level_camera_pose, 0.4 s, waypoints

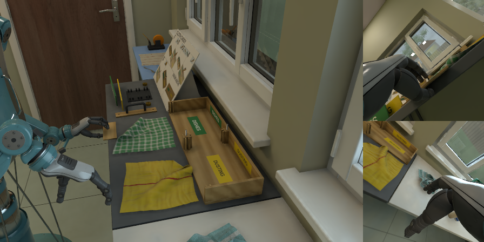R -250 546 555, 0 100 0, 100 0 2, 96, tips 15 -12 123, 21 106 124, 4 106 125. L -354 729 1148, 86 47 20, -46 88 -11, 30, tips 15 -25 124, 21 -70 125, 4 -69 125. Base. Camera 735, -1 51 86, 100 2 0
R438636389500600500600500502096t500500500i500500500m500500500 L411682537586547520454588489030t500500500i500500500m500500500 B500500500

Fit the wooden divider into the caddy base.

L413682537586547520454588489018t500495500i500506500m500506500
